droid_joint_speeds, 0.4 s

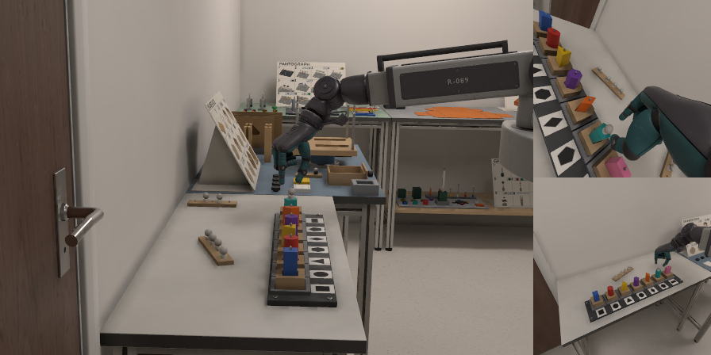R joints 17 81 28 30 -57 -56, 621 -81 137, 0 0 -100, 88 47 0, 12, tips 14 25 121, 15 71 123, 7 34 78, -8 28 71, -17 31 63. Torso joints 693. Base. Camera 626 1568 504, 3 -98 -22, -100 -3 2

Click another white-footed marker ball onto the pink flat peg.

[0.05, 0.04, 0.123, -0.56, 0.36, 1.15, 0.87, 0.000, 0.000, 0.000, 0.000, 0.000, 0.000, -0.002, 0.005, 0.018, 0.000, 0.002, 0.005, -0.001, 0.001, 0.007, 0.000, 0.000, 0.000, 0.000]
